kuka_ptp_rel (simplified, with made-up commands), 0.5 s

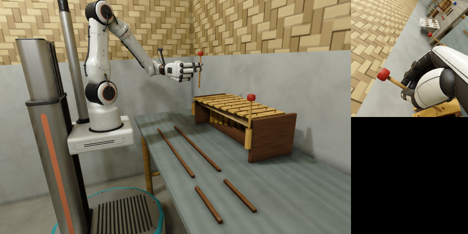R joints -36 2 134 114 -95 78, 598 50 373, 99 -12 -2, -12 -99 -9, 3, tips 22 55 176, 34 79 177, 10 79 177, -15 61 80, -31 59 72. Torso joints 418. Base. Camera 111 -1031 434, 28 91 -29, 95 -31 -4

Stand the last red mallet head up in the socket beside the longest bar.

PTP_REL {A1 -9.22, A2 18.44, A3 -10.57, A4 19.22, A5 -18.17, A6 13.66}
GRIP(0.0)
